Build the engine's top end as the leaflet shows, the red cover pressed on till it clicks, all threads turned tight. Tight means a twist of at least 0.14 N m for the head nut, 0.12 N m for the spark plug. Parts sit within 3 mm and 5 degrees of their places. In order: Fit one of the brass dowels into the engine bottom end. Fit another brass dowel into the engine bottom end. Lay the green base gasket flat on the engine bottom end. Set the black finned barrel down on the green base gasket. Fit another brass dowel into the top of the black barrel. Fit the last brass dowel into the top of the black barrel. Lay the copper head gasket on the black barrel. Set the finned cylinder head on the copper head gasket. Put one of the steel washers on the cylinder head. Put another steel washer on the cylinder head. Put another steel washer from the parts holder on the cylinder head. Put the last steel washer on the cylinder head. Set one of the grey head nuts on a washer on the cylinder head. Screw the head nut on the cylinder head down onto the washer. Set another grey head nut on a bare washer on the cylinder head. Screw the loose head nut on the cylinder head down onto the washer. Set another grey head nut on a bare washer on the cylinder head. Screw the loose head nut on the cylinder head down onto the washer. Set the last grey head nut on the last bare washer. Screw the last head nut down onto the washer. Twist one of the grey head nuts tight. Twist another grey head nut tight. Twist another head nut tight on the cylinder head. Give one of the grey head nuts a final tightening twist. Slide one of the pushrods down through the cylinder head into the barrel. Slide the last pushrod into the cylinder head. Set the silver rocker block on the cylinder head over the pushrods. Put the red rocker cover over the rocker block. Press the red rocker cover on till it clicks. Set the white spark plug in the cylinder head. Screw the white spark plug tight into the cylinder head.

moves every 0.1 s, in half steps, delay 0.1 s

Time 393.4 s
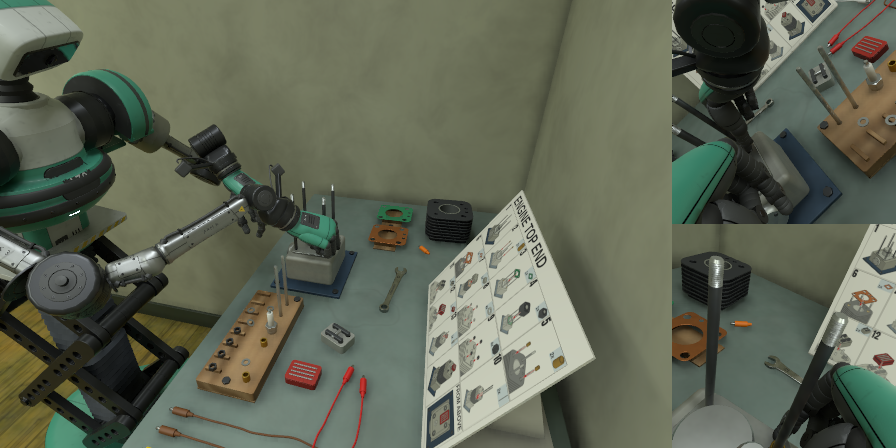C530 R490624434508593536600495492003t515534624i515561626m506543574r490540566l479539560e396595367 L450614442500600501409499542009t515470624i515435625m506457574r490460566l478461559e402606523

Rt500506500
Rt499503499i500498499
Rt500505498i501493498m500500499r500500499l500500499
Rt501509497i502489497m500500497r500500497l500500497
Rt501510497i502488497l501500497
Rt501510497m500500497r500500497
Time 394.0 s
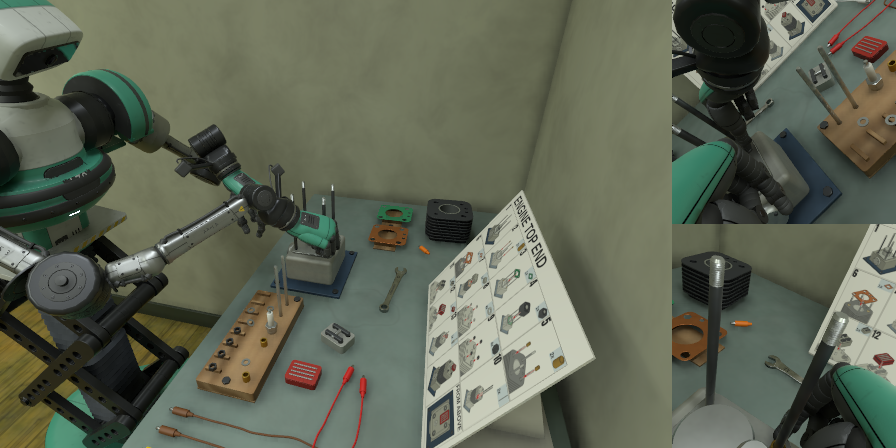C530 R490624434508593536600495492000t515537624i516560625m506544573r490540565l479539559e396595367 L450614442500600501409499542009t515470624i515435625m506457574r490460566l478461559e402606523

Rm500500497r500500497l501501498
Rm500500497l500500498
Rm500500497r500500497l500500498
Rm500500497r500500497l500500498
hold
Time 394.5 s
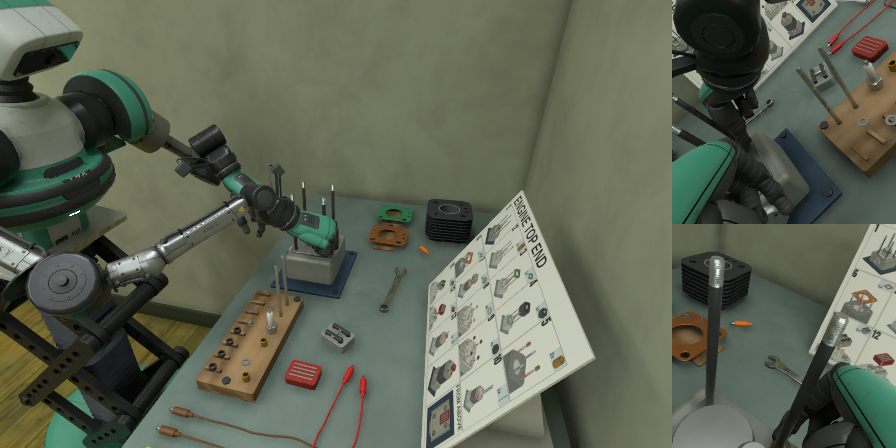C530 R490624434508593536600495492000t515537625i516560626m506544568r490540560l479539555e396595367 L450614442500600501409499542009t515470624i515435625m506457574r490460566l478461559e402606523

Rm500500497r500501498l500501498
hold
Rm500500497r499501498l500501498
R500502500
hold
R498502502m500501499r500502499l500501499
R498502504
hold
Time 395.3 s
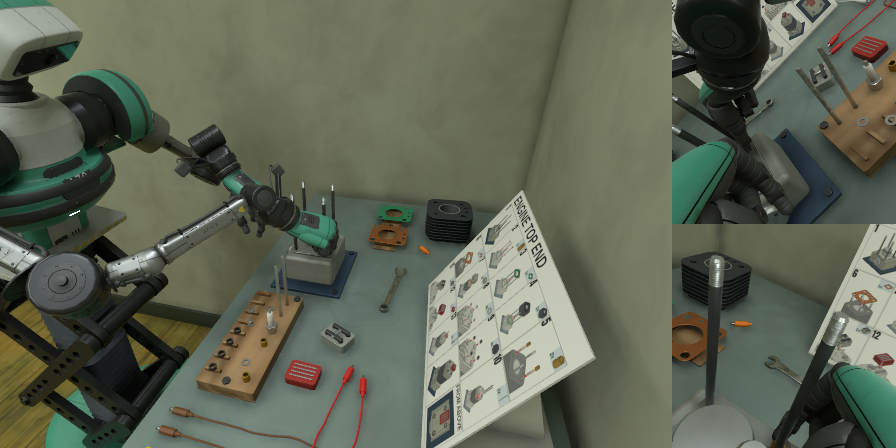C530 R490624434508593536600495492000t515537624i516560626m506545563r490542556l478542551e396595367 L450614442500600501409499542009t515470624i515435625m506457574r490460566l478461559e402606523

R498502504
hold
hold
hold
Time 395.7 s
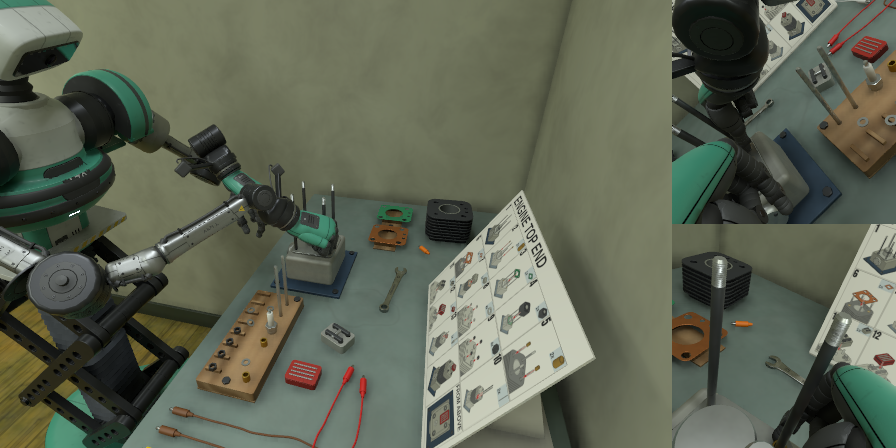C530 R490624434508593536600495492000t515537624i516560626m506545563r490543556l478542551e396595367 L450614442500600501409499542009t515470624i515435625m506457574r490460566l478461559e402606523

R500502500
hold
R500504498
R500504498
R500506498
hold
R500506498
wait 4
R500504500
R500502500
hold
R500500498
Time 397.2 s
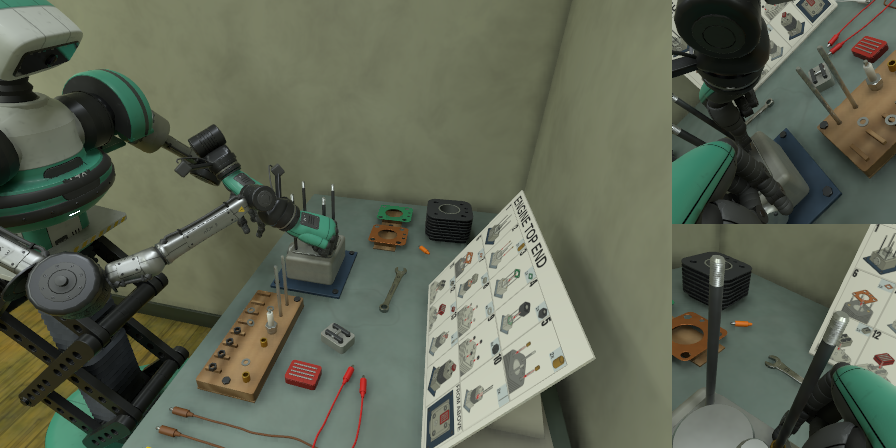C530 R490624434508593536600495492000t516537624i516560626m506545563r490543556l478542551e396595367 L450614442500600501409499542009t515470624i515435625m506457574r490460566l478461559e402606523

Rt502510497
hold
R500500500
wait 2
R500498502
hold
R498498504
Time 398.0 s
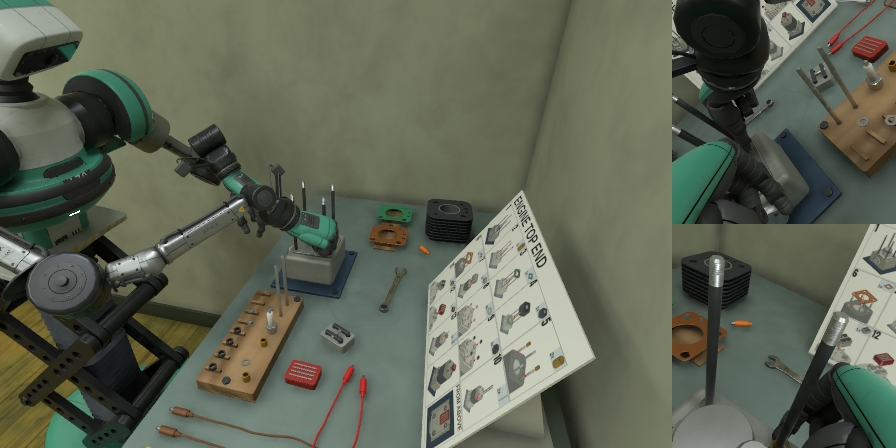C530 R490624434508593536600495492001t516537625i516560626m506545563r490543556l478542551e396595367 L450614442500600501409499542009t515470624i515435625m506457574r490460566l478461559e402606523

hold
R498498504
R498498504
R498498504
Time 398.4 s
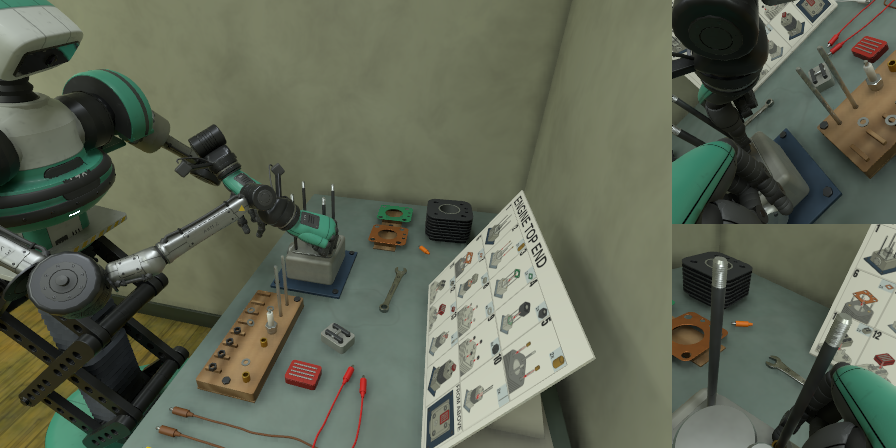C530 R490623435508593536600495492000t516537624i516560626m506545563r490543556l478542551e396595367 L450614442500600501409499542009t515470624i515435625m506457574r490460566l478461559e402606523

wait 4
R498500502
hold
R500500500
hold
R500502498
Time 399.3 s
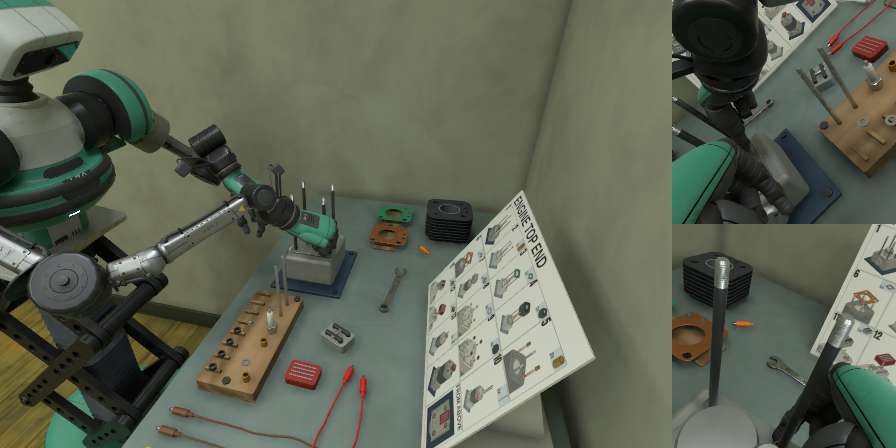C530 R490624435508593536600495492000t516537624i516560626m506545563r490543556l478542551e396595367 L450614442500600501409499542009t515470624i515435625m506457574r490460566l478461559e402606523

R500502496
hold
R500502496
hold
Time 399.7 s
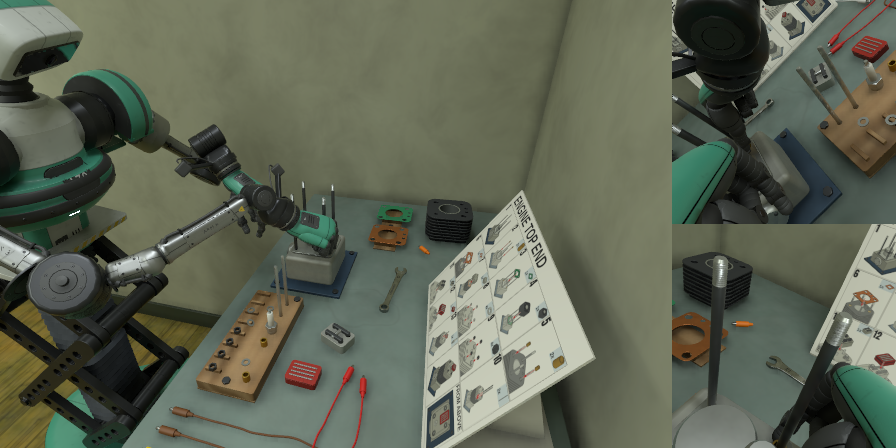C530 R490624434508593536600495492000t517537624i516560626m506545563r490543556l478542551e396595367 L450614442500600501409499542009t515470624i515435625m506457574r490460566l478461559e402606523

hold
hold
R500502498
hold
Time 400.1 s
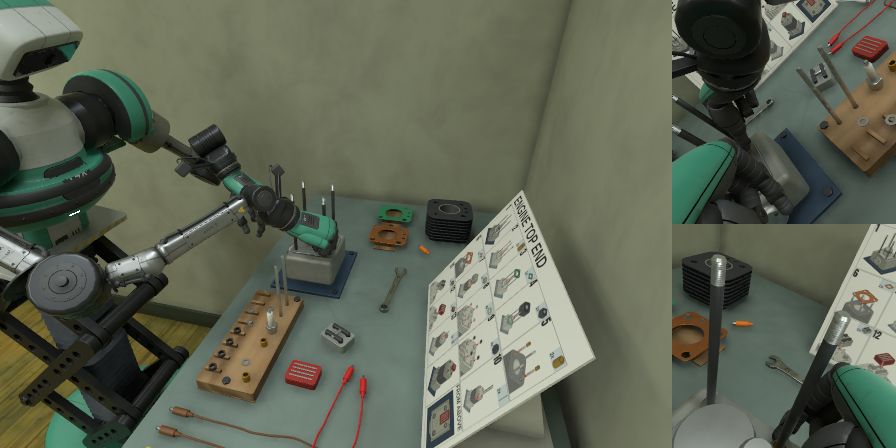C530 R490624434508593536600495492000t517537625i516560626m506545563r490543556l478542551e396595367 L450614442500600501409499542009t515470624i515435625m506457574r490460566l478461559e402606523

hold
Rt499509497
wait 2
Rt500504498i501495498
R500500498t501500500i500499500
R499490488t500499500i500501500
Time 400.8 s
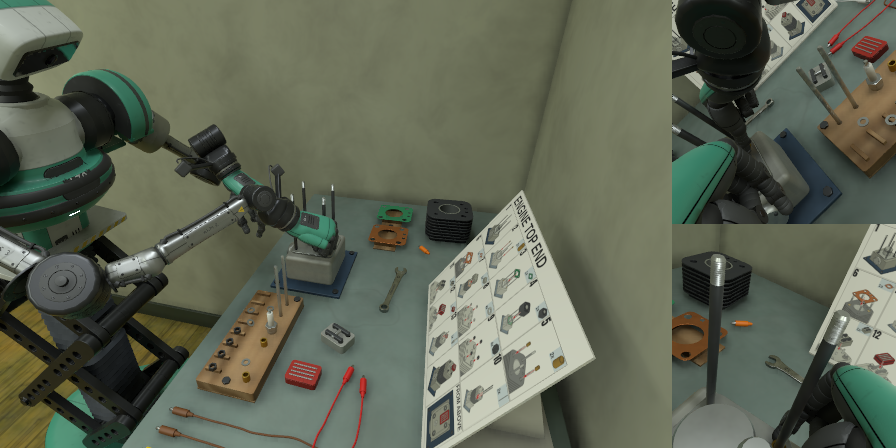C530 R490624434508593536600495492000t517537624i516560626m506545563r490543556l478542551e395595367 L450614442500600501409499542009t515470624i515435625m506457574r490460566l478461559e402606523

R498480478t500498500i500502500
R500482482t500498500i500502500
Rt499495500i499504500m500500502r500499502l500499501
R500498500t498494500m500498504r500499504l500498504
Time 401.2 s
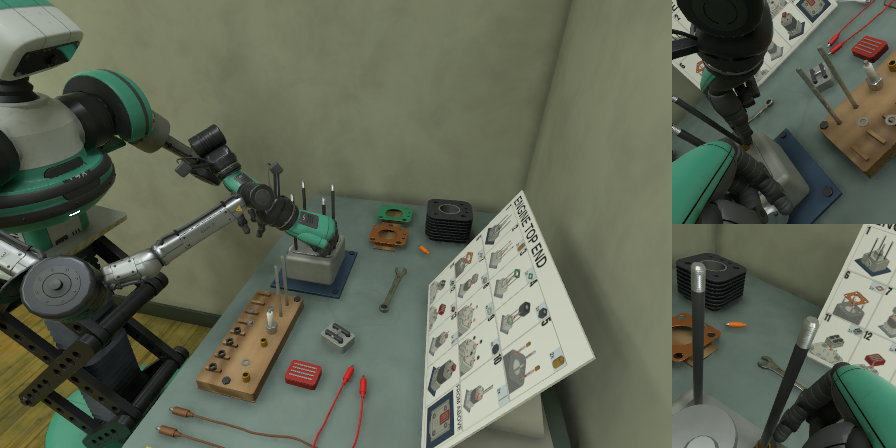C530 R490621431508593536600495492003t518535624i516562626m506545563r490543556l478542551e395595365 L450614442500600501409499542009t515470624i515435625m506457574r490460566l478461559e402606523

Rm500499507l501497504
Rm500500505r500499506l501499505
Rt499499500m500500504
R498498504t499500500r500499505l500500503
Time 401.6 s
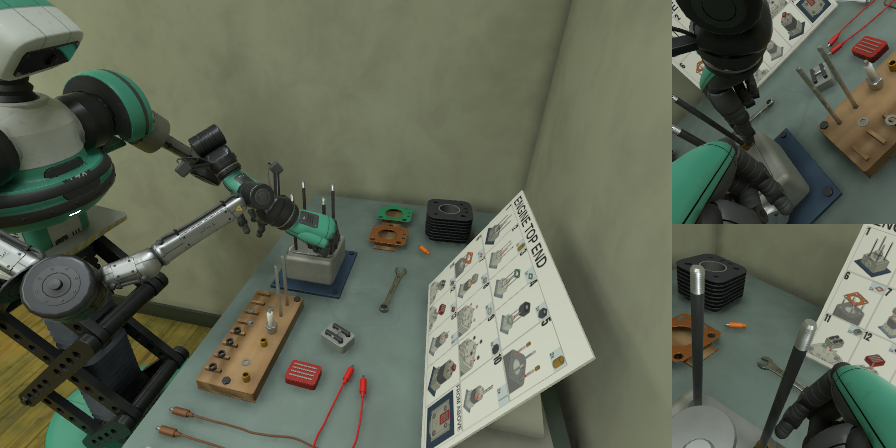C530 R490621431508593536600495492010t516529624i515565626m506544569r490541561l479539555e395595365 L450614442500600501409499542009t515470624i515435625m506457574r490460566l478461559e402606523

R500498516m500500502r500500502l500499502e505492506
R500502520i500499499m500500502r500500502l500500502
R502508514m500500502
R500512504m500500502
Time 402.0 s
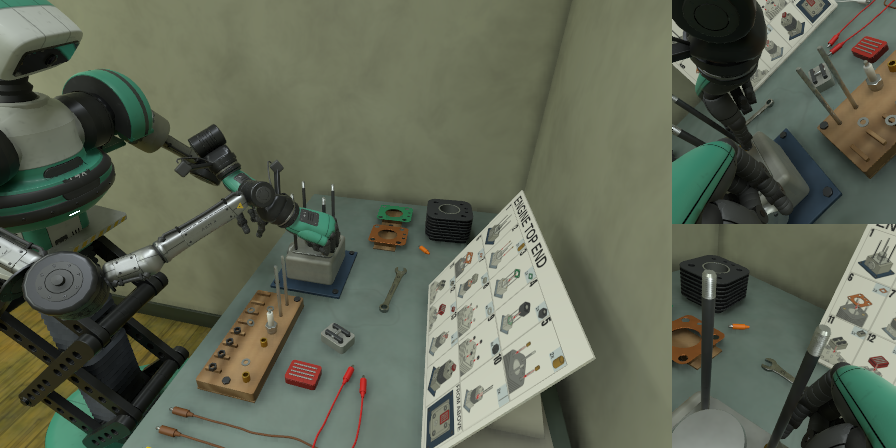C530 R490621433508593536600495492010t515529624i515565626m507544572r490540565l478539558e396594366 L450614442500600501409499542009t515470624i515435625m506457574r490460566l478461559e402606523

Rm500500502
hold
hold
hold
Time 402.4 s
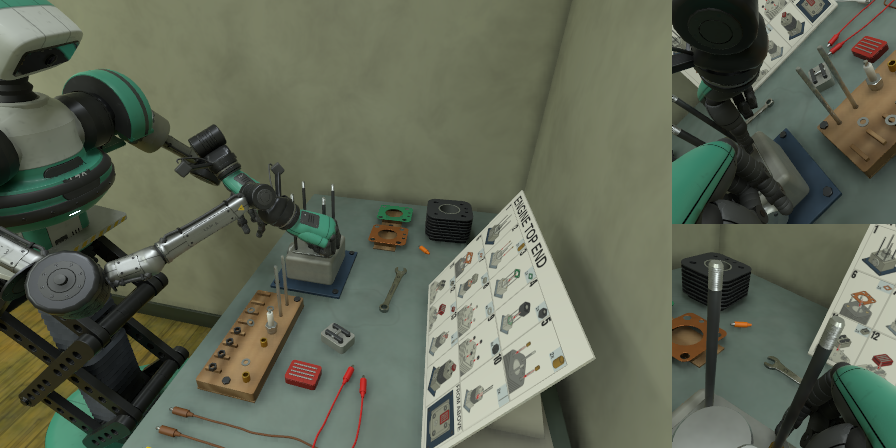C530 R490623434508593536600495492009t515529624i515564625m507544574r490540566l478539559e396594366 L450614442500600501409499542009t515470624i515435625m506457574r490460566l478461559e402606523

Rt500505500i500497500
hold
Rt500505500i500497500
Rt500505500i500496500
Rt500504500
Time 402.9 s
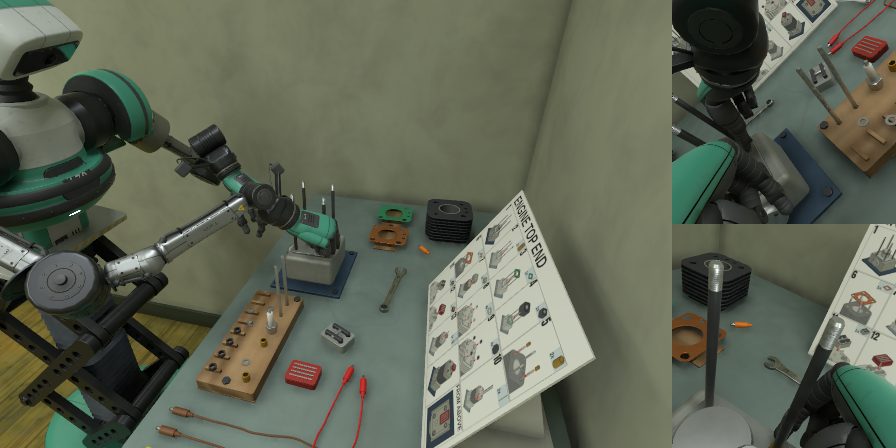C530 R490623434508593536600495492003t515534624i515562625m507544574r490540566l478539559e396594366 L450614442500600501409499542009t515470624i515435625m506457574r490460566l478461559e402606523

Rt500505500i500501500
Rt501511496i502489496m500500499r500500499
Rt502524490i504477490m500500497r500500497l501500498
Rt504532483i506467483
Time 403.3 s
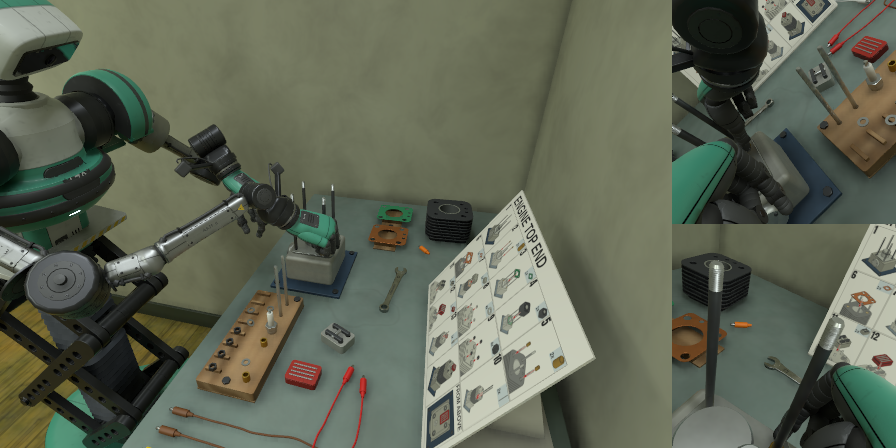C530 R490623434508593536600495492000t515537624i516560625m507544574r490541565l478539559e396594366 L450614442500600501409499542009t515470624i515435625m506457574r490460566l478461559e402606523

Ri506472485m500500497r500500497l501500497
Ri506473486m500500497r500500497
Rm500500497l501500498
Rm500500497r500500497l500500498
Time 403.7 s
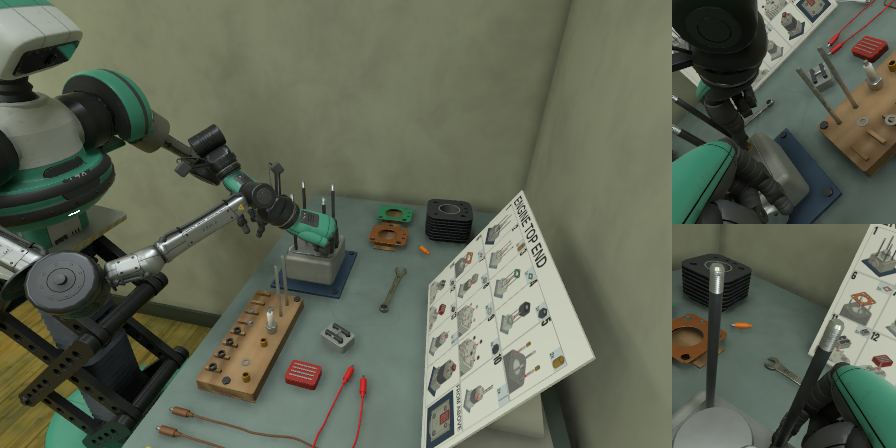C530 R490622434508593536600495492000t516541623i516556624m507544570r490540561l479540556e396594366 L450614442500600501409499542009t515470624i515435625m506457574r490460566l478461559e402606523

Ri506472485m500500497l500500498
hold
Rm500500497r500501497l500501498
hold
Rm500500497l500501498
R500506500
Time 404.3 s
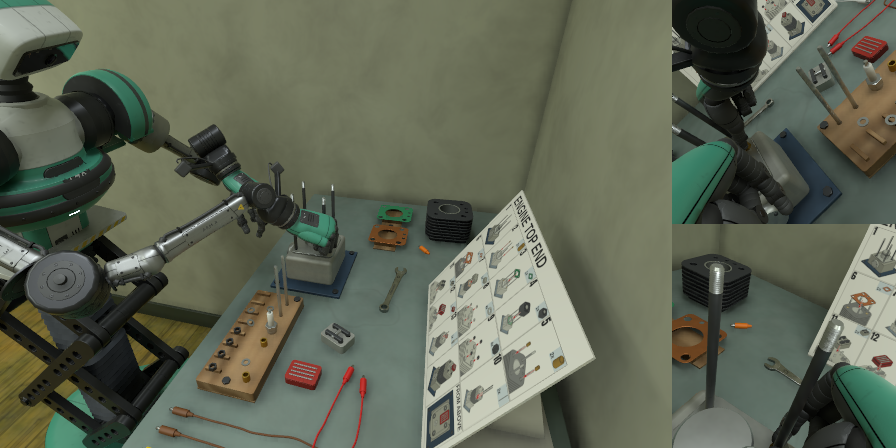C530 R490622434508593536600494492000t516541623i516557624m507544565r490541557l479540553e396594366 L450614442500600501409499542009t515470624i515435625m506457574r490460566l478461559e402606523

Rm500501498r499501499l500501499
R500508498
R500510498
R500512498
R500514498
R500516498
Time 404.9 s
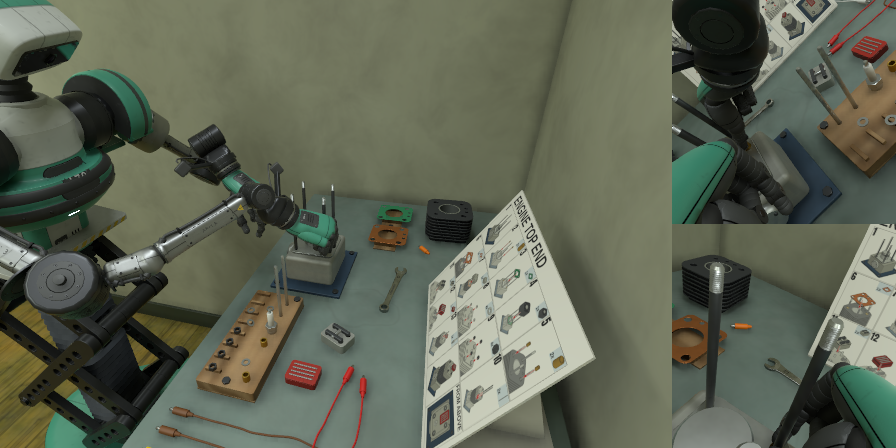C530 R490623434509593537599494492000t516541623i516557624m507545563r490542556l478542551e396594366 L449614442500600501409500542009t515470624i515435625m506457574r490460566l478461559e402606523

R500518498
R500520498
hold
R500522498
R500524498
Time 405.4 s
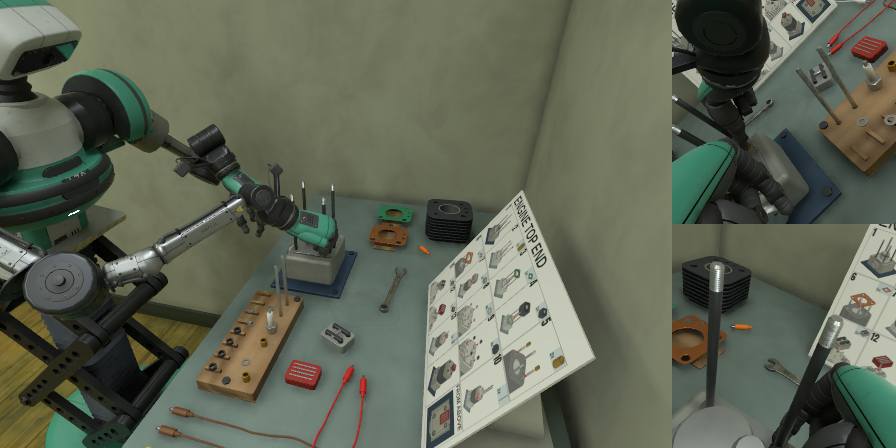C530 R490623434509592537599493492000t517541623i516557624m507545563r490542556l478542551e396594366 L449614442500600501409500542009t515470624i515435625m506457574r490460566l478461559e402606523

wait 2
R500512498498500502500t501514494i503485494
R498502498500500500500t499500500i500499500
Rt500499500i500501500
R500500498t500499500i499501500
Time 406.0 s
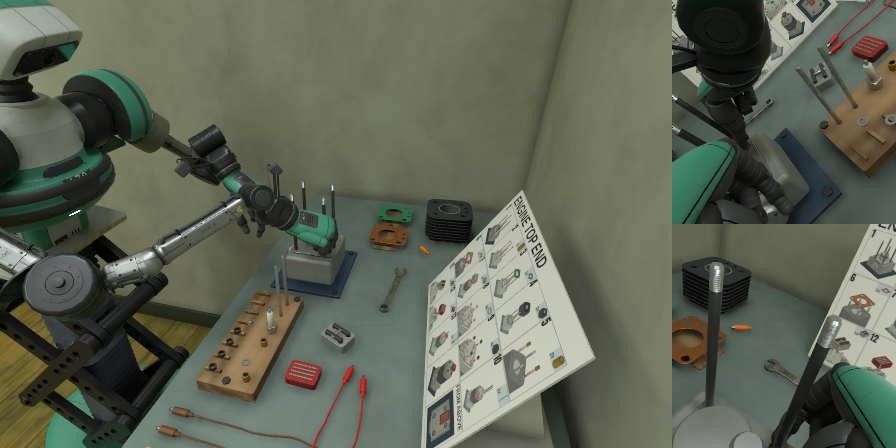C530 R490623434510592537599493492000t517540623i516558625m507545563r490542556l478542551e395595366 L450614442500600501409499542009t515470624i515435625m506457574r490460566l478461559e402606523

R499494490498500502500t500499500i500501500
R500488480t500498500i500502500
R500490484498500502500t500497500i500503500
Rt499493500i499503500m500500502r500499502l500499503
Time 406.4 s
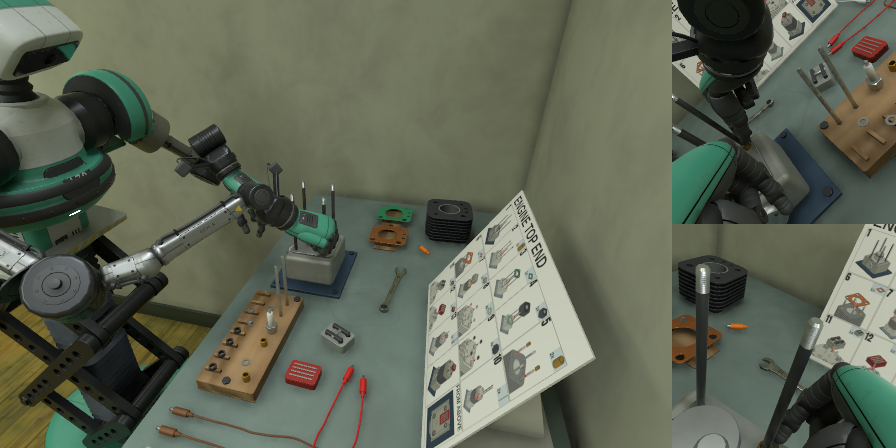C530 R490621431509593537599494492000t517538623i516560625m507545563r490542556l478542551e395594364 L450614442500600501409499542009t515470624i515435625m506457574r490460566l478461559e402606523

Rt499493501m500499507r500499506
Ri499502501m500499505r500500505l501498506
Rt499497501r500499503l500500502
Rt499494502i499507502m499500502r500500502
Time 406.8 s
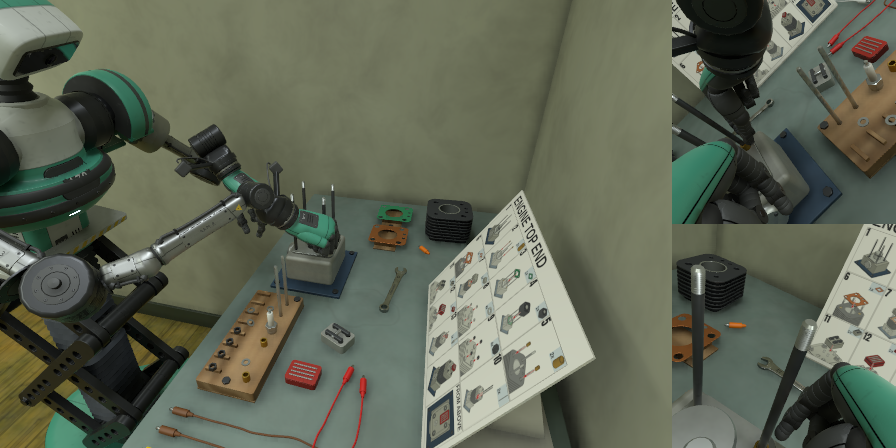C530 R490621431508593536600494492008t516531624i515564625m507544568r490541561l478540556e395594364 L450614442500600501409499542009t515470624i515435625m506457574r490460566l478461559e402606523

Rt499482503i499520502m499499503r500500502l500500499
Rt499469501i499533500m500499504r500500502l501499501
Rt500465498i501534497m500499504r500500502l500500502
Rt500474496m500501504r500500502l500500502
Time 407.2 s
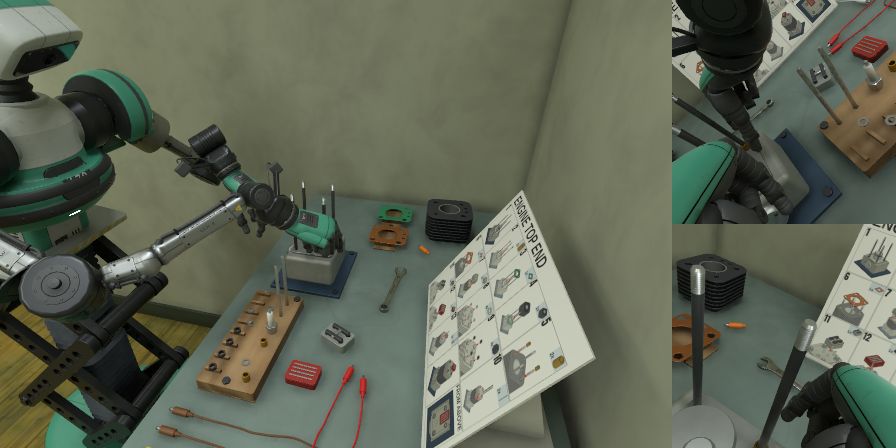C530 R490621431508593536600494492043t515508627i514590627m506543571r490541563l478540556e395594364 L450614442500600501409499542009t515470624i515435625m506457574r490460566l478461559e402606523

Ri501510497r500500502l500500502
Rm500501501
hold
Rl501500501
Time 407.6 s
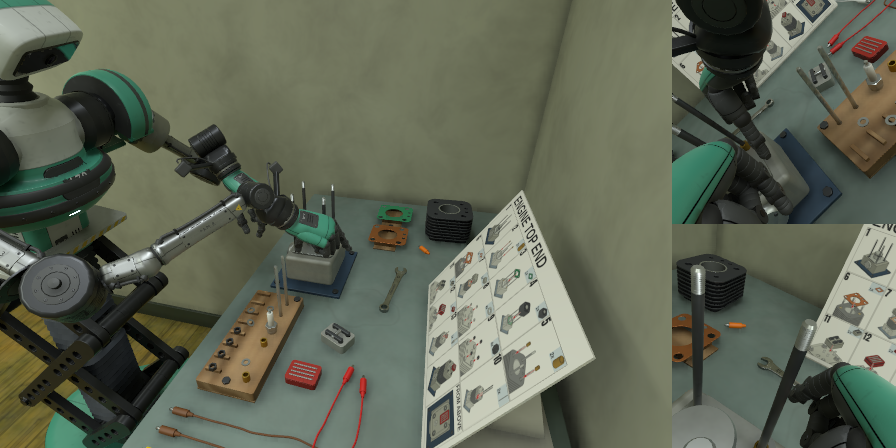C530 R490621431508593536600494492070t515488623i515603625m506544574r490541566l478540558e395594364 L450614442500600501409499542009t515470624i515435625m506457574r490460566l478461559e402606523

hold
hold
Rl500499501
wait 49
Rt500511501i500495501
Rt501515501i500489501
Rt500515498i500488501
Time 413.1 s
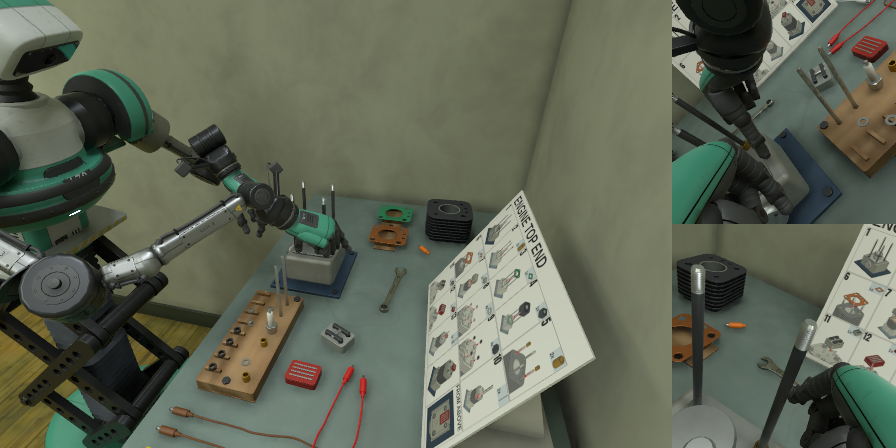C530 R490621431508593536600494492063t515494624i515600626m506544574r490541566l478539560e395594364 L450614442500600501409499542009t515470624i515435625m506457574r490460566l478461559e402606523

Rt500512491i500492499
Rt501513483i500492491
Rt501510486i500490485
Rt501510490i501489483
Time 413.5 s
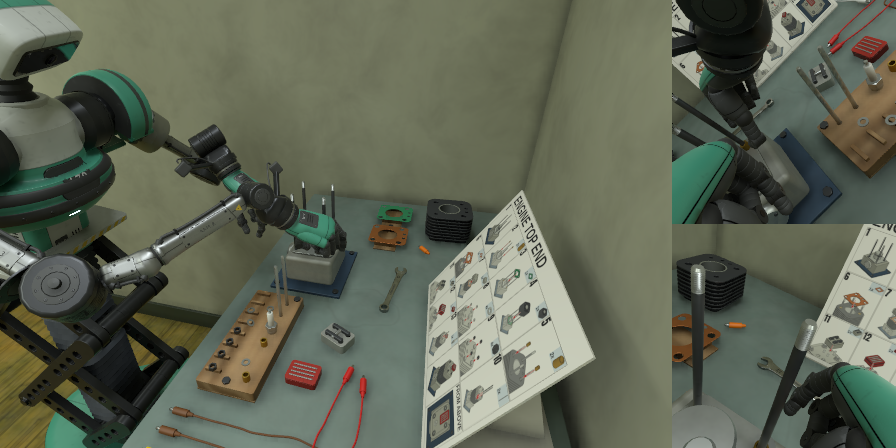C530 R490621431508593536600494492037t516512613i515585622m506544574r490541566l478539560e395594364 L450614442500600501409499542009t515470624i515435625m506457574r490460566l478461559e402606523

Rt500511496i501490489
Rt501511499i502490496
Rt501510500i501490500
Rt500501500i500499499
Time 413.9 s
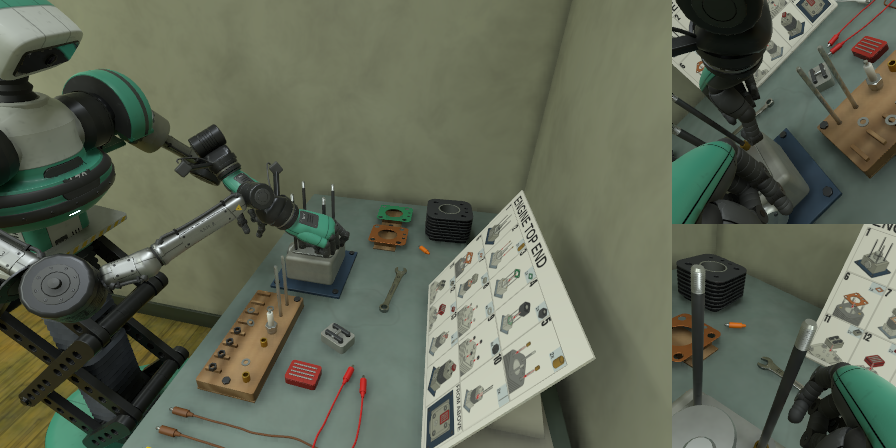C530 R490621431508593536600494492016t517526607i517570608m506544574r490541566l478539560e395594364 L450614442500600501409499542009t515470624i515435625m506457574r490460566l478461559e402606523

Rt500503498i501494497m500500498r500500498l501501498
Rt500496500i501496500m500499500r500499500l501500500
Rt501500500i500496501r500500501
Rt501501501i500498502m500500501l500500501
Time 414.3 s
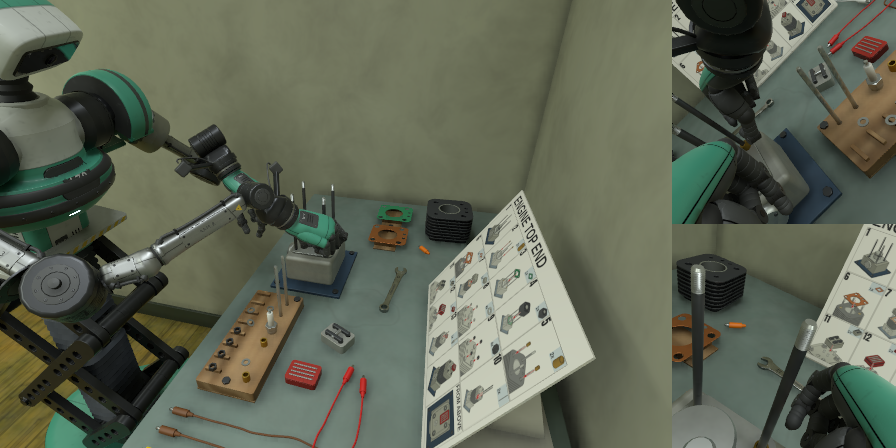C530 R490621431508593536600494492013t517526606i518566607m506543574r490540565l479539559e395594364 L450614442500600501409499542009t515470624i515435625m506457574r490460566l478461559e402606523

Rt500501500i500499500
Rt500508497i501491496m500501498r500500498l500501498
Rt500501500i500499500m499500500r500500499l500500499
Rt500504499i501496499m500500499
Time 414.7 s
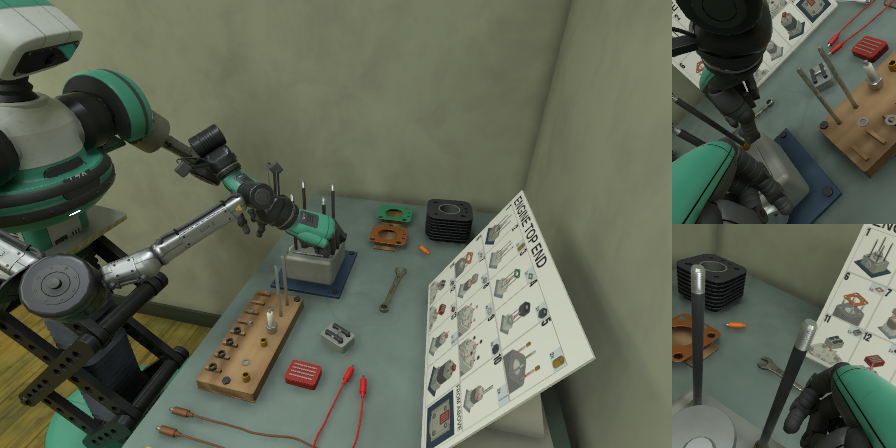C530 R490621431508593536600494492007t518530605i518561606m506544573r490540565l479540559e395594364 L450614442500600501409499542009t515470624i515435625m506457574r490460566l478461559e402606523

Rt500498502i499504502m500500501r500500501l500500501
Rt500499501
Rm500500501
Rt500499500
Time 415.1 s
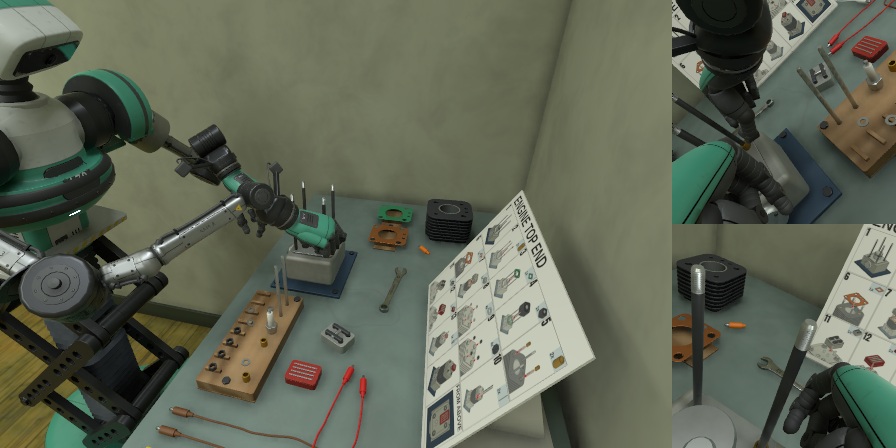C530 R490621431508593536600494492008t518530606i518564608m506544574r490540566l478539559e395594364 L450614442500600501409499542009t515470624i515435625m506457574r490460566l478461559e402606523

R500502500
R501512508500500504500
R502524514501500510500
R502526518501500510500
R502522516
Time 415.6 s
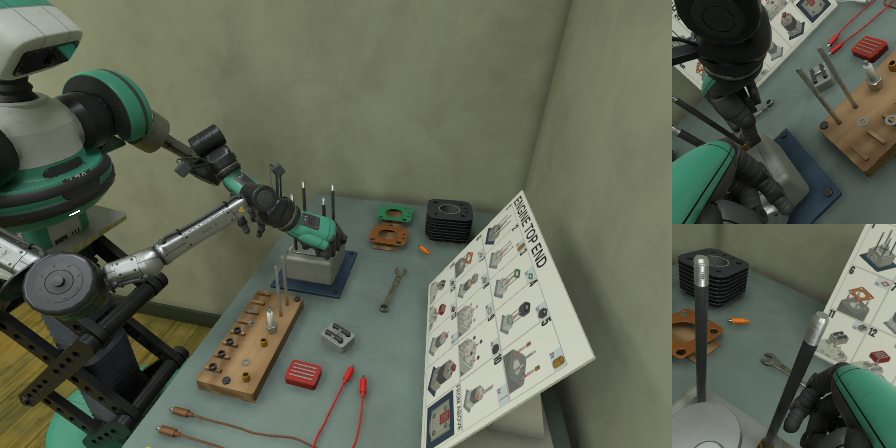C530 R490624432505593536600498492009t518530606i518564608m506544574r490540566l478539559e396594366 L450614442500600501409499542009t515470624i515435625m506457574r490460566l478461559e402606523

R501512510
R500504502
hold
hold
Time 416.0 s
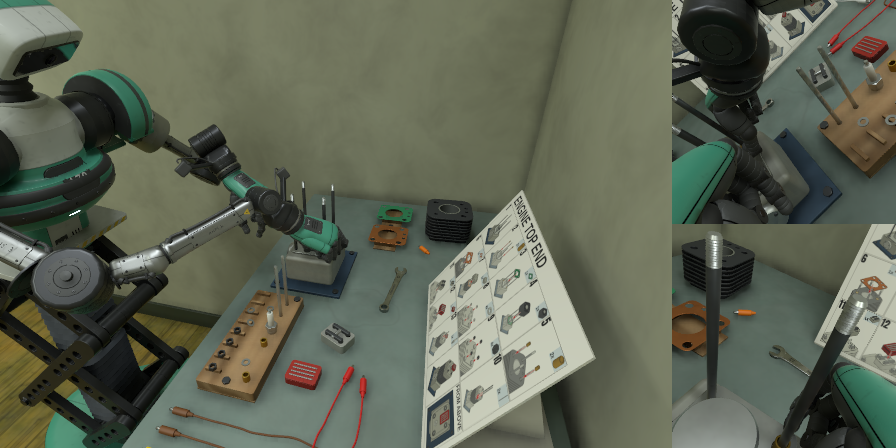C530 R491627434503593537600500492009t518529606i518564608m506544574r490540566l478539559e396594369 L450614442500600501409499542009t515470624i515435625m506457574r490460566l478461559e402606523

Rt500505500i501495500
hold
Ri501495500
Ri500495500
Rt500501500i499500500
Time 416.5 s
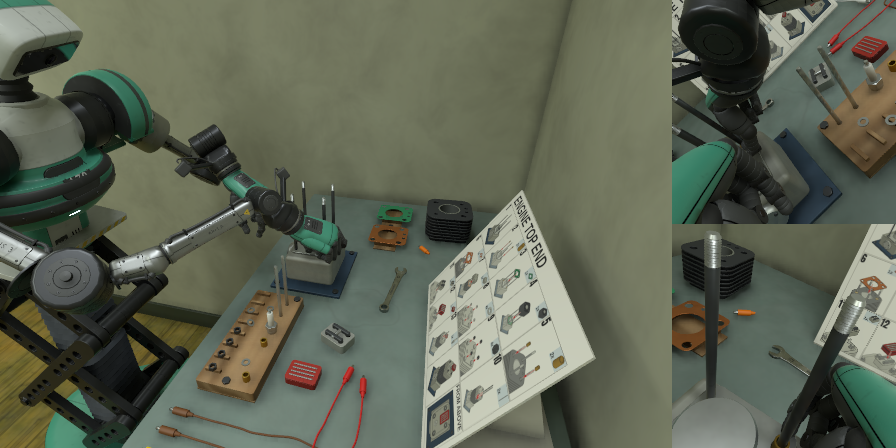C530 R491627434503593537600500492003t518534606i518560608m506544574r490540566l478539559e396594369 L450614442500600501409499542009t515470624i515435625m506457574r490460566l478461559e402606523

Rt500501500
Rt500502500i500501499
Rt500503500
Rt500503500
Rt500503500
Rt500501499i500497499
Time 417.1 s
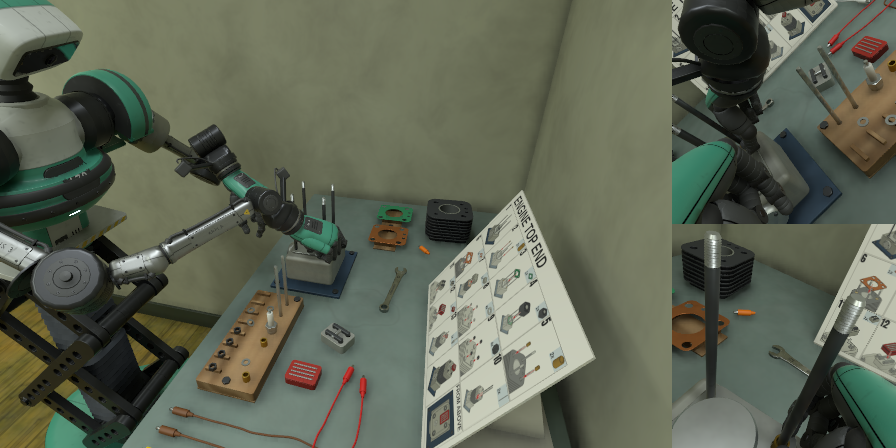C530 R490627434503593537600500492000t518537607i518561608m506544574r490540566l478539559e396594369 L450614442500600501409499542009t515470624i515435625m506457574r490460566l478461559e402606523

Rt500501498i500496498m500500498r500500499l501500499
Ri501496498r500500498l501500498
Rt501502498i501496498m500500497r500500497
Rt501504498i501495498l500500498
Rm500500498r500501498l500500498
Rt501505498i501494498m500500498r500501498
Rt501506497i501494497
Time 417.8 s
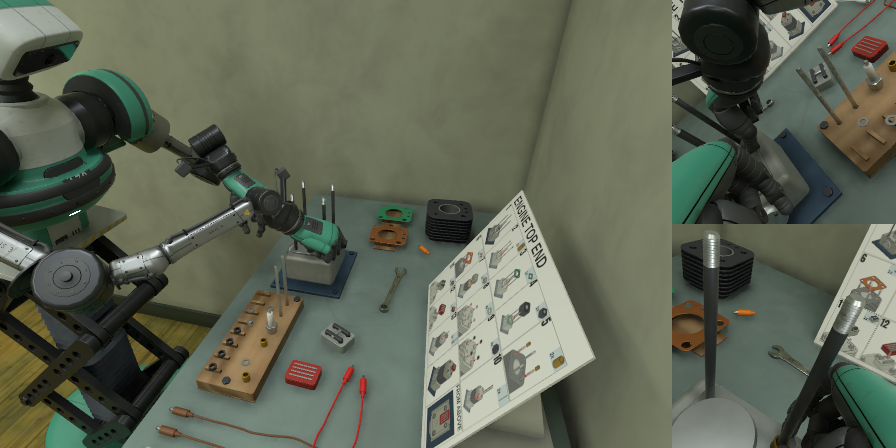C530 R491627434503593537600500492000t518537606i518560608m506544570r490541562l479540556e396594368 L450614442500600501409499542009t515470624i515435625m506457574r490460566l478461559e402606523

Ri501493497m500500498l500500499
R498502500t501507496i501492496r500500498l500501499
R498506500t501508496m500500497r500500497l500501498
R498512500i502491496m500500497l501501498
R498516500t501509495i502490495m500500497r500501497l500501498
R500520500t501510495m500501498l500501498
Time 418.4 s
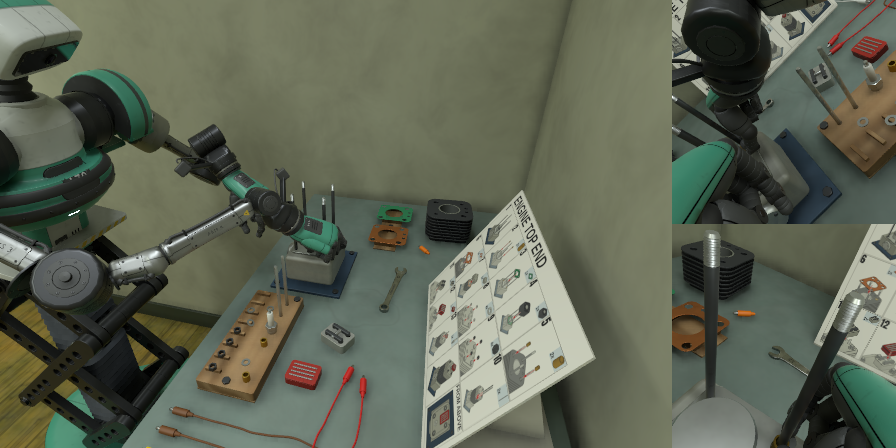C530 R491627434504593537600499492000t518537606i518560607m506544566r490541559l479541554e396594368 L450614442500600501409500542009t515470624i515435625m506457574r490460566l478461559e402606523

R500522500i502489495
R500524500t501512494
R500528500
R500532500t501513494i501488495
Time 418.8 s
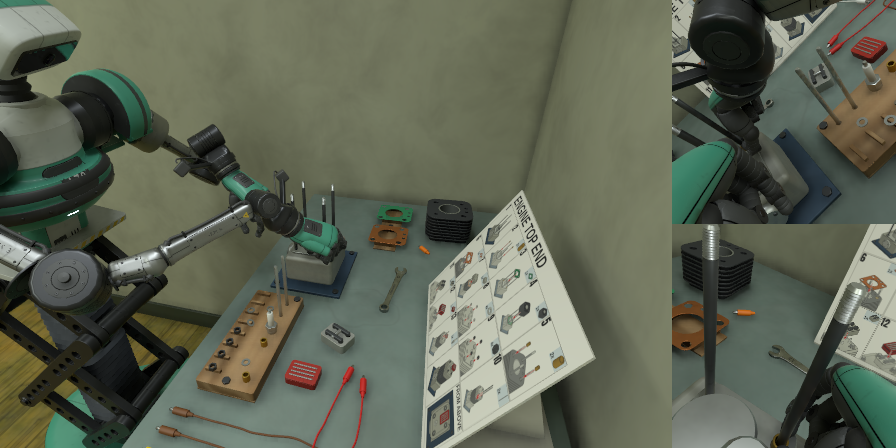C530 R491628434504593537600499492001t518536605i520559607m506545565r490542557l478542552e396595369 L449614442500600501409500542009t515470624i515435625m506457574r490460566l478461559e402606523

R502502502500500500500t501513494i501487494
R502502500498500502500i502487493
Rt502514492i503486492
hold
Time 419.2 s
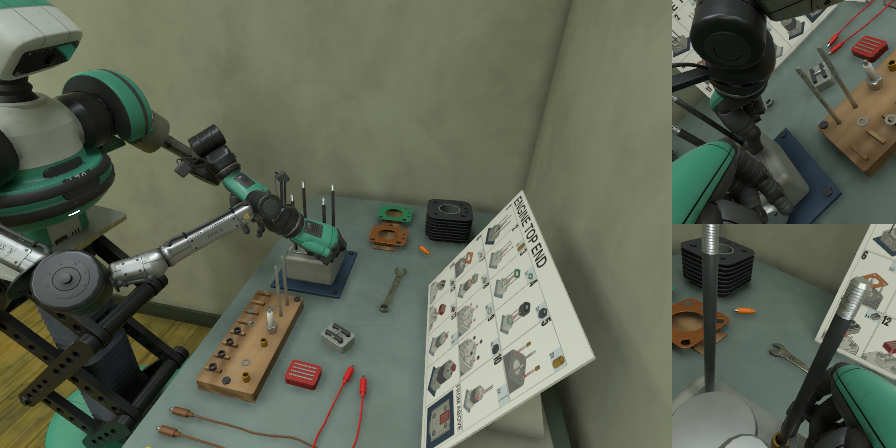C530 R491629434503593537600500492000t518536606i521559608m506545565r490542557l478542552e396595369 L450614442500600501409499542009t515470624i515435625m506457574r490460566l478461559e402606523

Rt502516491i501485491
hold
R500500500
Rt503517490i503484490m500500499r500501499
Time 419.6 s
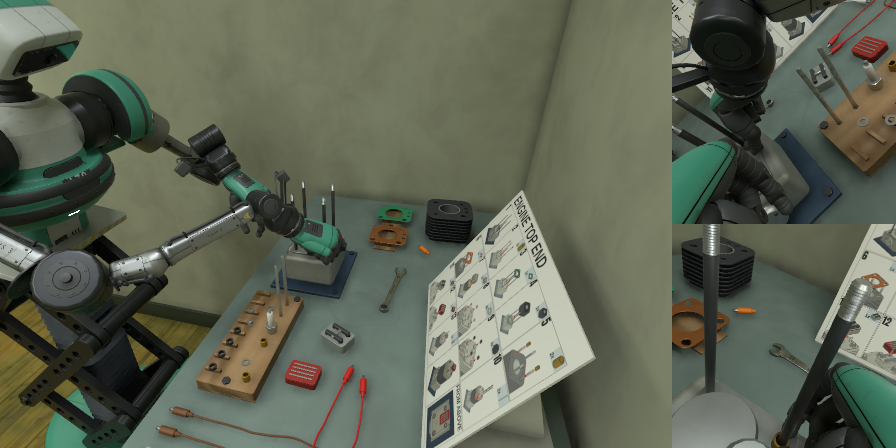C530 R491628434503593537600499492000t517537606i518559608m506545565r490542557l478542552e396595369 L450614442500600501409500542009t515470624i515435625m506457574r490460566l478461559e402606523

hold
Rt504518489i504483489l500500499
hold
hold
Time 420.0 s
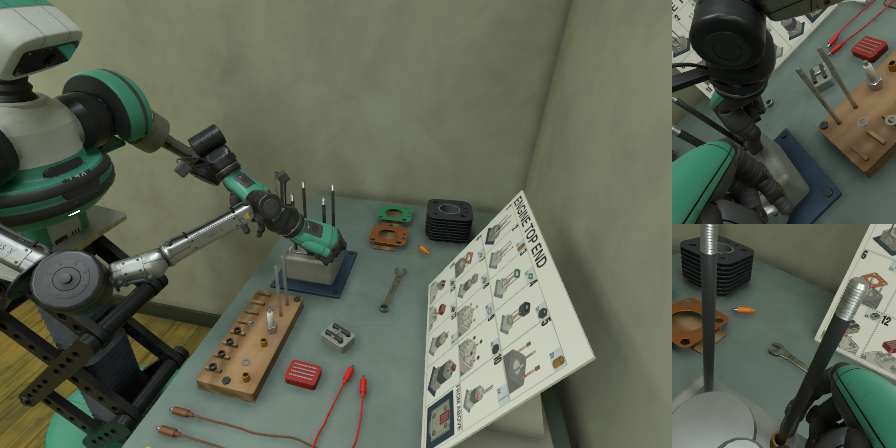C530 R491628434503593537600500492000t517537606i519559608m506545564r490543557l478542552e396595369 L450614442500600501409499542009t515470624i515435625m506457574r490460566l478461559e402606523

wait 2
Rt502510495i502491495
Rt499500500i500499500
Rt500499500i500501500
Rt500498500i500502500
Rt501497500i500503500
Rt500496501i499503500
Rt500493502i499505500m500499504r500499502l501498502
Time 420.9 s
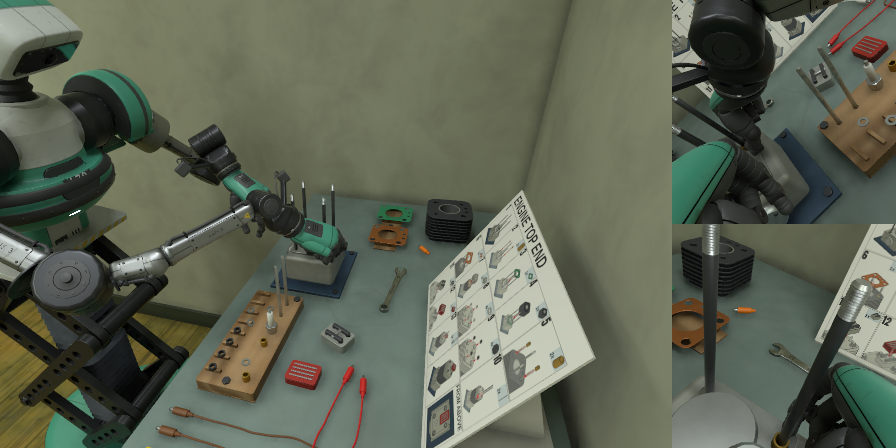C530 R491628434503593537600500492004t517534606i518562608m506545564r490543556l478542551e396595369 L450614442500600501409499542009t515470624i515435625m506457574r490460566l478461559e402606523

Rt500492502m500499507r500496504l501497503
Rt501492501m500499507r500498506l501498505
R500502500t500494500m500500506
R500498500m500500504r500500503l500500503
